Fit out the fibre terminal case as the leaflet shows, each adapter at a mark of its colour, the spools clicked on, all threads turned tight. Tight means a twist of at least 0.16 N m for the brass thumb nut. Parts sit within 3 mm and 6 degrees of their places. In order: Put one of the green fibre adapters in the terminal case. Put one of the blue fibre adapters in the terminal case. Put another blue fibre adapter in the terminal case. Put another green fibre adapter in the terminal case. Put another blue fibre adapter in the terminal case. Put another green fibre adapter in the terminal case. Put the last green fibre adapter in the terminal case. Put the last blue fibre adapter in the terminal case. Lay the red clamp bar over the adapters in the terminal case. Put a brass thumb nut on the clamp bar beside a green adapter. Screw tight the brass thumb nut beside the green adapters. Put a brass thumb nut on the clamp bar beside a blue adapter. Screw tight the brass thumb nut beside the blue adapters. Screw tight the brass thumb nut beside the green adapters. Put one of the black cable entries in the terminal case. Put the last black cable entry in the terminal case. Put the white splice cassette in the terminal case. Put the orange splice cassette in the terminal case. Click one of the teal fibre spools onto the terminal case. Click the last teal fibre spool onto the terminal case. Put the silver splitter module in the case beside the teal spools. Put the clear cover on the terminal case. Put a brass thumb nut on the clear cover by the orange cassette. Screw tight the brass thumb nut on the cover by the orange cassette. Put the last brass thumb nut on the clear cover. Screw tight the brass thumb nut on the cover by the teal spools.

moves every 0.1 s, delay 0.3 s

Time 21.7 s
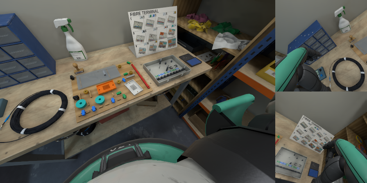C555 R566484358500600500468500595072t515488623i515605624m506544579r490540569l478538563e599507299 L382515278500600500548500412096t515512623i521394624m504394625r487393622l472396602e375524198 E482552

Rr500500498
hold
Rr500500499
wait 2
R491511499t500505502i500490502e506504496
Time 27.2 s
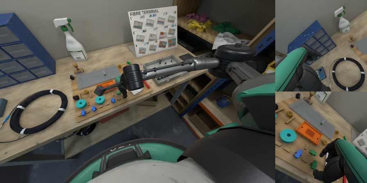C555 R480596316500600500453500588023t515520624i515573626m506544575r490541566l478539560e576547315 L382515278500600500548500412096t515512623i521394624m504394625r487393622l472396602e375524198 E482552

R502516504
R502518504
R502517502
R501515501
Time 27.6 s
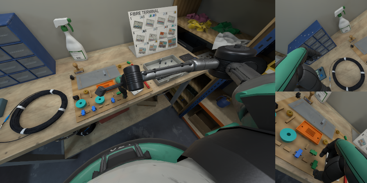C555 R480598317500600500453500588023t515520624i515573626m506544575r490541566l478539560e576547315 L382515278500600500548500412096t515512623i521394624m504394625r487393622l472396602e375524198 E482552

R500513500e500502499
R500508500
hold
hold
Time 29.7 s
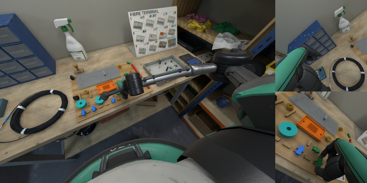C555 R481605318500600500453500588009t515529624i516564625m506544569r490540561l479540555e577550314 L382515278500600500548500412096t515512623i521394624m504394625r487393622l472396602e375524198 E482552

Rm500500497l500501498
hold
R501498500m500501498r499501499
R503488502
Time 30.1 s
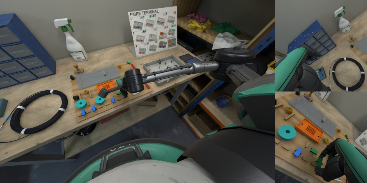C555 R481601318500600500453500588009t515529624i516564625m506544566r491540558l479540553e577549314 L382515278500600500548500412096t515512623i521394624m504394625r487393622l472396602e375524198 E482552

R508477506501500499500m500501499l500501499
R520476514502500497500r500501499
R532482521502500496500
R540490527503501496500e536485483
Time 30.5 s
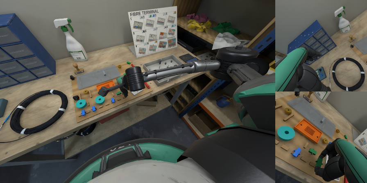C555 R482598319500600500453500588010t515529624i516564625m506545563r490541557l479541552e578548314 L382515278500600500548500412096t515512623i521394624m504394625r487393622l472396602e375524198 E482552

R542496528504501495500e537485481
R543499528504500495500
R542500528503500495500
R542500529503501495500
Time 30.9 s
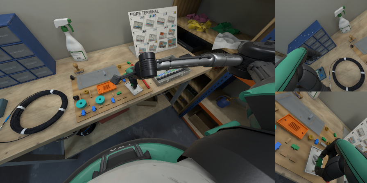C555 R495592328505600504454499589010t515529624i516564625m506545563r490542556l478542551e589542310 L382515278500600500548500412096t515512623i521394624m504394625r487393622l472396602e375524198 E482552

R543500529504501495500
R543500529504500495500
R543502529504500495500
R540508527504500495500
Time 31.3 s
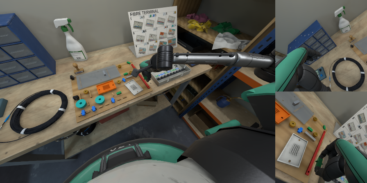C555 R513592340513599509454498589010t515529624i516564625m506545563r490542556l478542551e602538301 L382515278500600500548500412096t515512623i521394624m504394625r487393622l472396602e375524198 E482552

R536514524503501495500
R524520516502501497500
R512523508
R504516502
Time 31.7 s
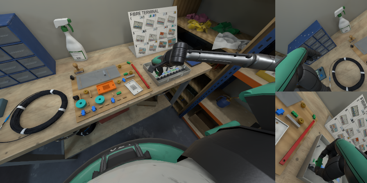C555 R531594353520597514454496589010t515529624i516564625m506545563r490542556l478542551e610536292 L382515278500600500548500412096t515512623i521394624m504394625r487393622l472396602e375524198 E482552

R501506500
hold
hold
hold
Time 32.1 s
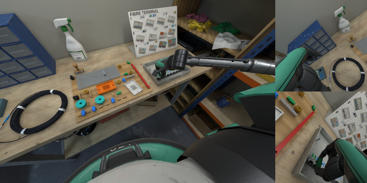C555 R536601356522596515455496589010t515529624i516564625m506545563r490542556l478542551e612537289 L382515278500600500548500412096t515512623i521394624m504394625r487393622l472396602e375524198 E482552

hold
R500499501t503515496r500501500
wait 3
R501504499501498498500
R502509498501497497500
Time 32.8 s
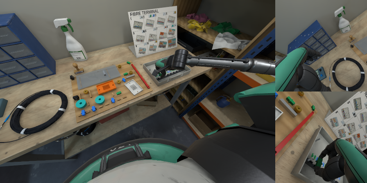C555 R536601356522596515455496589010t516529624i516564625m506545563r490543556l478542551e612537289 L382515278500600500548500412096t515512623i521394624m504394625r487393622l472396602e375524198 E482552

R501509498
R501506499500500499500
R500504499
R500503499
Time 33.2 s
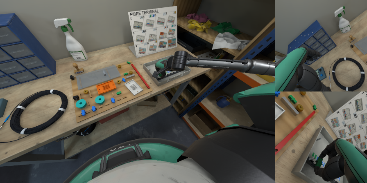C555 R536603356524596517453496588010t516529624i516564625m506545563r490543556l478542551e612537290 L382515278500600500548500412096t515512623i521394624m504394625r487393622l472396602e375524198 E482552

R500501501
R500501502
hold
hold
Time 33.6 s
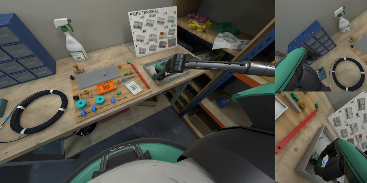C555 R536605356524596517453497588010t516529624i516564625m506545563r490543556l478542551e611538290 L382515278500600500548500412096t515512623i521394624m504394625r487393622l472396602e375524198 E482552

R500500499500500501500
R501501499499500502500
R501501499499500503500t501516495
R501501500498500504500
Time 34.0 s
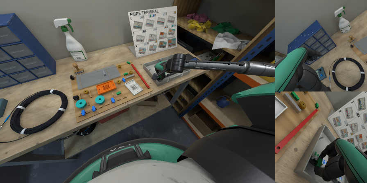C555 R536605356525596517453497588010t516529624i516564625m506545563r490543556l478542551e611538290 L382515278500600500548500412096t515512623i521394624m504394625r487393622l472396602e375524198 E482552

R500500501496500507500
R501500502495500509500
R501500501496500508500
R501501500498500506500
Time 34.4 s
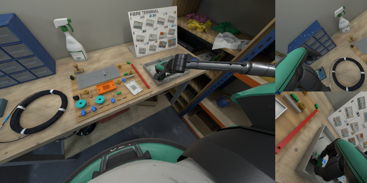C555 R536605356522596516453496588010t516529624i516564625m506545563r490543556l478542551e612537289 L382515278500600500548500412096t515512623i521394624m504394625r487393622l472396602e375524198 E482552

R501502500498500506500
R502503501497500506500
R502504501496500506500
R501504501497500506500
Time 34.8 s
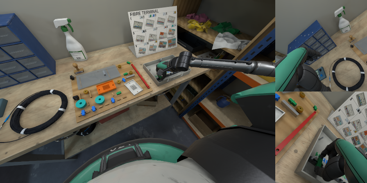C555 R536606356510599510453496588010t515529624i515564625m506545563r490543556l478542551e614536286 L382515278500600500548500412096t515512623i521394624m504394625r487393622l472396602e375524198 E482552

R501502501498500504500
hold
R500500500
hold
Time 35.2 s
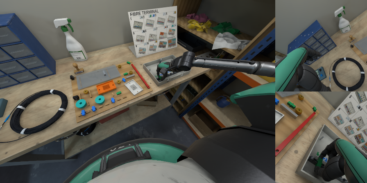C555 R537607356502600505453497588010t515529624i516564625m506545563r490543556l478542551e615536285 L382515278500600500548500412096t515512623i521394624m504394625r487393622l472396602e375524198 E482552

hold
R500501500
hold
R500501500
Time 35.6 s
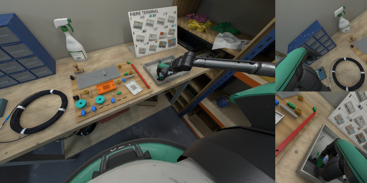C555 R537608356501600504453497588010t515529624i516564625m506545563r490543556l478542551e615536285 L382515278500600500548500412096t515512623i521394624m504394625r487393622l472396602e375524198 E482552

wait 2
Rt500508498i501493498
Rt500499500i500499500
Ri500501500
Rt500499500i500501500
Rt500498500i500502500
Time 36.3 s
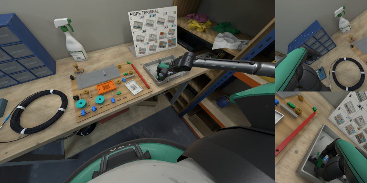C555 R537608356501600504453497588011t515529624i515565625m506545563r490543556l478542551e615536285 L382515278500600500548500412096t515512623i521394624m504394625r487393622l472396602e375524198 E482552

Rt500497500i500503500
Ri500503500
hold
Rt500498500m500499505r500499502l500498504
Ri500501500m500499506r500498506l500499503
Rm500500507r500499504l501498506
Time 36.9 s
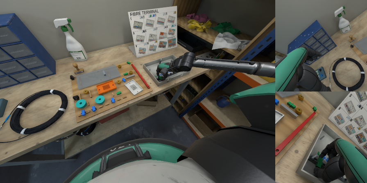C555 R537608356501600504453497588016t515526624i515568625m506545563r490543556l478542551e615536285 L382515278500600500548500412096t515512623i521394624m504394625r487393622l472396602e375524198 E482552

Rm500500506r500499503
R500497499t500497500i500502500m500500502r500500502l501499504
R500495499t500496501m500500502
R500492500t500494501i500503501m500500502r500500502l500500502
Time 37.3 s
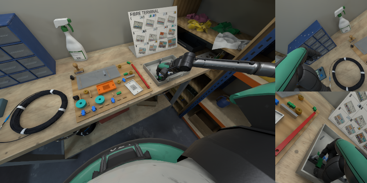C555 R537608356501600504453497588018t515524624i515570625m506544568r490541561l478540555e615536285 L382515278500600500548500412096t515512623i521394624m504394625r487393622l472396602e375524198 E482552

R501489500t500494501r500500502
R498484498t500497500m500500502r500500502
R494477496t500501500r500500502
R483476490i500500499
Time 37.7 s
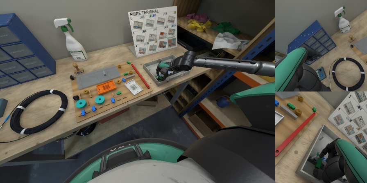C555 R537607356501600504453497588022t515521625i515572625m506544572r490541563l479539558e615535284 L382515278500600500548500412096t515512623i521394624m504394625r487393622l472396602e375524198 E482552

R470481482r500499501
R459488475499501500500e488501520
R455495472
R454498472499501500500
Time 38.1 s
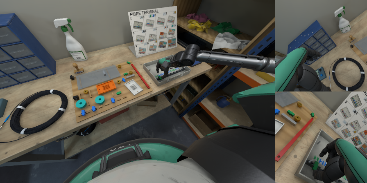C555 R534598354500600504453496588024t515519625i515573626m506544574r490541565l479539559e615534284 L382515278500600500548500412096t515512623i521394624m504394625r487393622l472396602e375524198 E482552

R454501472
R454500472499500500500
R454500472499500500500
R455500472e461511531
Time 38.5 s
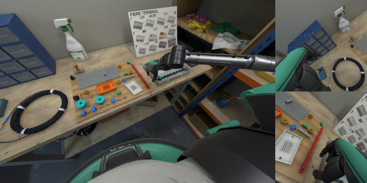C555 R516595343500600503454497589024t515520625i515574625m506544574r490540566l479539559e609536293 L382515278500600500548500412096t515512623i521394624m504394625r487393622l472396602e375524198 E482552

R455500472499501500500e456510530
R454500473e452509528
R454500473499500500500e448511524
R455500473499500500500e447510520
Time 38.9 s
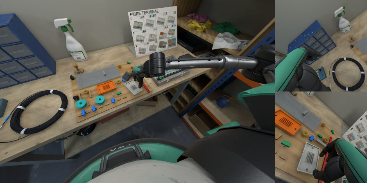C555 R497595331500600502455498589024t515520625i515574625m506544574r490540566l479539559e595541306 L382515278500600500548500412096t515512623i521394624m504394625r487393622l472396602e375524198 E482552

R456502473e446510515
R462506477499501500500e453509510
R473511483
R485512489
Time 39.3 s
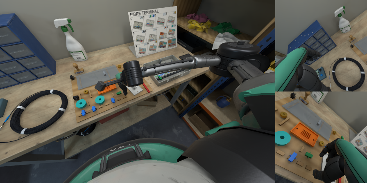C555 R478595319500600501456499590024t515520625i515574625m506544574r490540566l479539559e574545316 L382515278500600500548500412096t515512623i521394624m504394625r487393622l472396602e375524198 E482552

R494506495
hold
hold
hold
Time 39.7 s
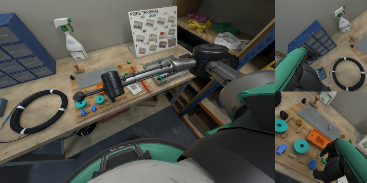C555 R466599311500600500457500590024t515520625i515574625m506544574r490540566l479539559e559549318 L382515278500600500548500412096t515512623i521394624m504394625r487393622l472396602e376524198 E482552

R500506501
R501512501
R501514500
R500511499
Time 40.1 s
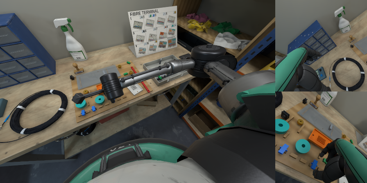C555 R466599311500600500457500590024t515520625i515574625m506544574r490540566l479539559e558549318 L382515278500600500548500412096t515512623i521394624m504394625r487393622l472396602e375524198 E482552

R500510499
R500509500
hold
R500502500
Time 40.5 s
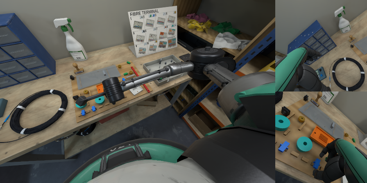C555 R466604311500600500457500590024t515520625i515574625m506544574r490540566l479539559e558552317 L382515278500600500548500412096t515512623i521394624m504394625r487393622l472396602e375524198 E482552

hold
Rt500507499i500496500
Rt500512499i500490500
Rt500506500i500489501
Rt500503500i500496500
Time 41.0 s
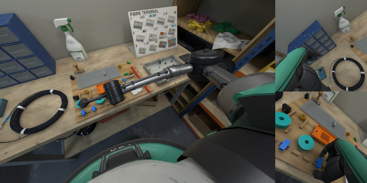C555 R466607311500600500457500590024t515520625i515574625m506544574r490540566l479539559e558553317 L382515278500600500548500412096t515512623i521394624m504394625r487393622l472396602e375524198 E482552

hold
Rt501508498i501495498m500500499r500500499l500500499
Rt501514496i501488496m500500497r500500497l500500497
Rt502517495i502484495l501500497
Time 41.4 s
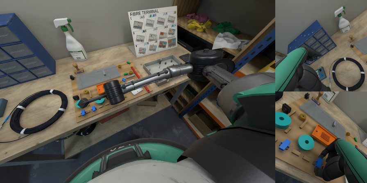C555 R466607311500600500457500590013t515527625i515565626m506544574r490540566l479539559e558553317 L382515278500600500548500412096t515512623i521394624m504394625r487393622l472396602e375524198 E482552

R500497500m500500497r500500497
R500491500t501515496m500500497r500500497l501501498
R500487500m500500497l501501498
R501487500m500500497r500500497l500500498
